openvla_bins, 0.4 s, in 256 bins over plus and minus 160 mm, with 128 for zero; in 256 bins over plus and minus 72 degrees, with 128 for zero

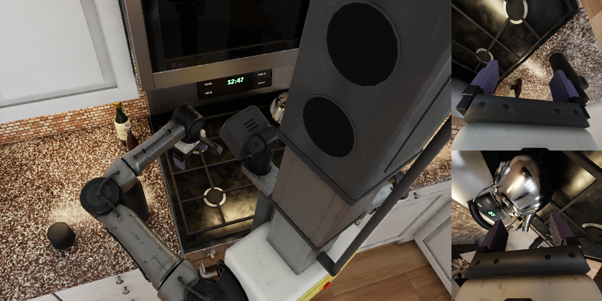R 426 -167 1514, -73 8 67, 36 89 29, 77. L -117 14 1216, -4 60 80, -63 61 -49, 94. Camera 1271, 4 -60 -80

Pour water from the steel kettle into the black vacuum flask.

112 99 117 135 106 141 155 108 149 90 129 110 103 255
